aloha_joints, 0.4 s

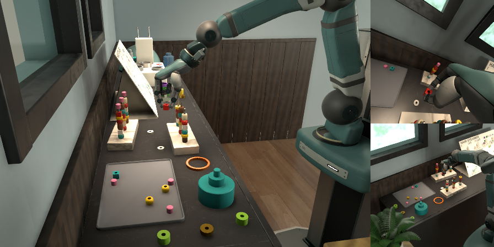R joints 17 8 105 27 20, 595 -137 161, 11 18 -98, 84 -54 0, 3, tips 15 33 124, 16 59 126, 7 44 64. Torso joints 477. Base. Camera 802 690 454, -28 -88 -39, -95 31 0
[0.296, 0.148, 1.841, 0.477, 0.342, 0.04, 0.015, 0.033, 0.124, 0.016, 0.059, 0.126, 0.007, 0.044, 0.064, 0.477, 0.000, 0.000, 0.000]

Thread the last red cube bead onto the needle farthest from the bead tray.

[0.465, 0.084, 1.861, 0.529, 0.340, 0.00, 0.016, 0.044, 0.121, 0.018, 0.049, 0.123, 0.007, 0.045, 0.063, 0.477, 0.000, 0.000, 0.000]
